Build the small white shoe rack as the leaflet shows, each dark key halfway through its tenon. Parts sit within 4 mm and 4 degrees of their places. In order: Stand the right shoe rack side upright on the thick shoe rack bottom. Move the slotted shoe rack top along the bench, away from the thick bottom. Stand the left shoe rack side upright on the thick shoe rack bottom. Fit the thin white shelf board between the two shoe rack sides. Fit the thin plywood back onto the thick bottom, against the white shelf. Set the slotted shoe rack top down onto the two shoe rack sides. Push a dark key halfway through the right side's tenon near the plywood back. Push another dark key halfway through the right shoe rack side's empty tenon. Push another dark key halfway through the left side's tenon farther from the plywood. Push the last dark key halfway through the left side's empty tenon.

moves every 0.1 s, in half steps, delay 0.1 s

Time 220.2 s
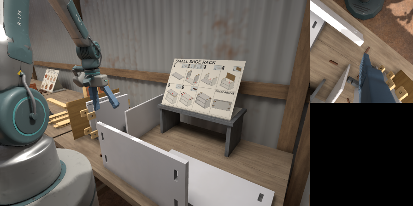C520 R429577440500600501406500534090e420445373

R465490578501514498460
R456488598503518499460
R449486613504520498474
R448488619504522498500
R445488619506522499500
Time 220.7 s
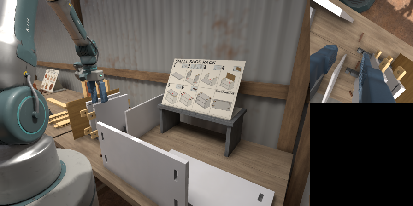C520 R419574465502600501412501548042e417450386

R446490618506522499500
R452494605507520497500
R459500590507518497500
R472514563507512500500
R486528539504506501500
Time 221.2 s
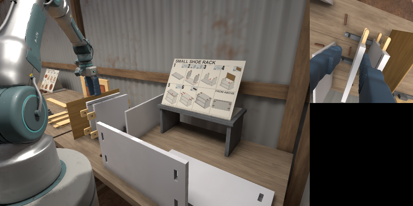C520 R407574492505600504422501563040e411463404

R496534517504502501500
R499530504
R502518497
hold
hold
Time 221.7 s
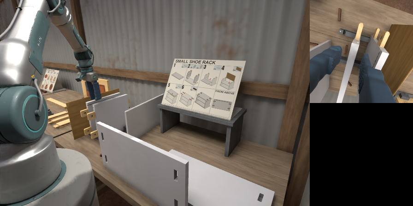C520 R405581496504600506423500564040e409469409

hold
hold
hold
R502496497
R503494495
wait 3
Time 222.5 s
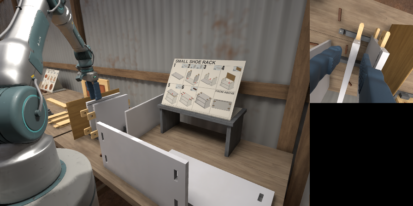C520 R406581496504600506423499564040e410468409

R506508494500502500500
R510524492
R512542493
R509554497
R507566500
R506572499500500500500
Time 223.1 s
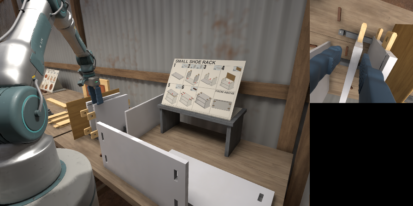C520 R408589495504600506424500565040e410471412

R506572499
R507566500
R506552499
R504536498
R502516497
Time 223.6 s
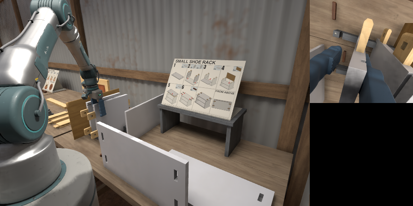C520 R409607496504600505424500565040e410481419

hold
R501498498
R501498498500500500472
hold
hold
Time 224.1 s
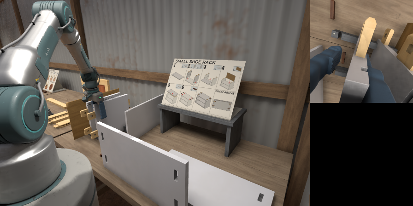C520 R409610496504600506424500565040e410482420

hold
hold
hold
R503494499
R508484506505502496500
R518472517513502492500
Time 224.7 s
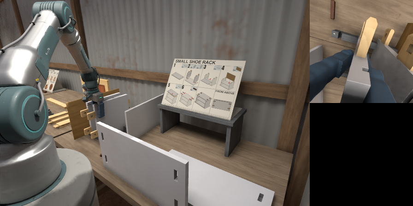C520 R409610496505600505424500565018e410482420

R531456530520500484500
R539448543523500479500
R544442549526502479504
R547444553526502479500
R552442556527500477500
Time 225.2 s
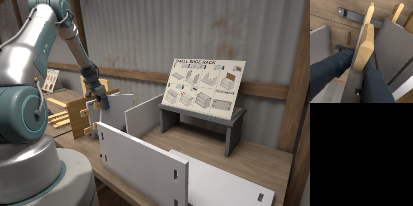C520 R418599506518596522424499565018e410478417

R552446559528500476500
R553450561528500476500
R554454563527500477500
R556460564527500477500
R556464561526500479500
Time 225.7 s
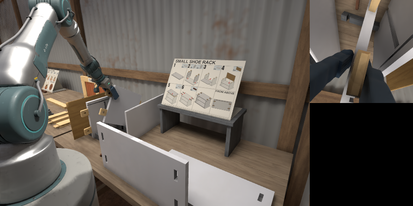C520 R431588522535583542424500565018e411477417

R544472549522500481500
R532480535516500487500
R516486516510500492500
hold
R502494497
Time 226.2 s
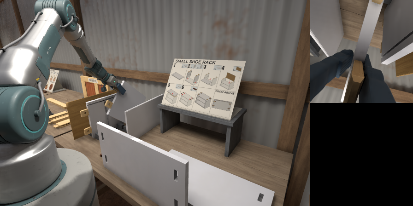C520 R440583532544573552424500565018e413481419

R502494497501500498490
hold
R501492496
R501484496498500503500
R501470496493500507500
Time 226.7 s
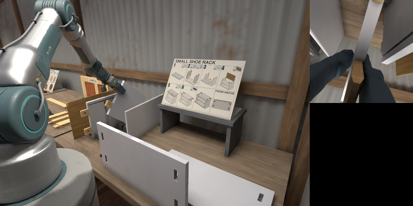C520 R440583532544573553424500565018e413480419

R501452496488500511500
R497440493485500512500
R497442493487500513500
R499454494489500509500
R501470498494500506500
